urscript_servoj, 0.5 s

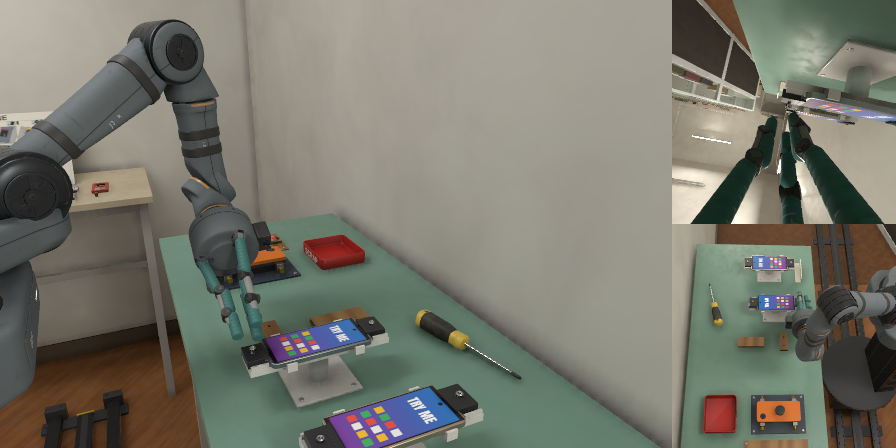R joints -48 28 48 128 -85 80 99, 408 -51 960, -9 -91 -41, 61 28 -75, 20. Torso joints 769. Base. Camera 241 -630 1307, 44 84 -33, 88 -47 -2
servoj([-0.8451, 0.4870, 0.8420, 2.2363, -1.4875, 1.3936, 1.7285])
rq_move(216)
set_torso([0.769])
set_base([0.000, 0.000, 0.0000])

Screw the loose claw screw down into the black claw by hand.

servoj([-0.6983, 0.4502, 0.4620, 2.4028, -1.3101, 1.1000, 0.6680])
